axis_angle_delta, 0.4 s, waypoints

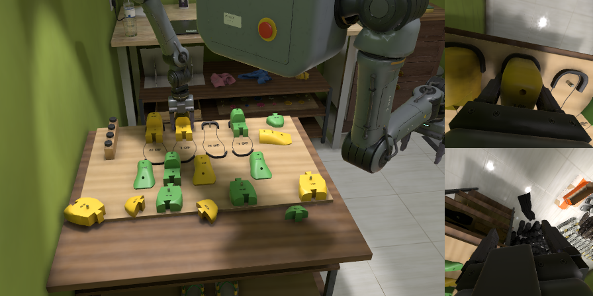R 425 -276 162, 0 0 -100, 0 -100 0, 94. L 179 543 40, 0 -2 -100, 76 -65 1, 65. Base. Camera -768 -568 892, 61 57 -55, 68 -73 -1

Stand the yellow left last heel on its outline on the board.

right position: 0.0 0.0 0.0
left position: 0.1 -0.1 -0.2; gripper: 8.0
base: 0.0 0.0 0.0
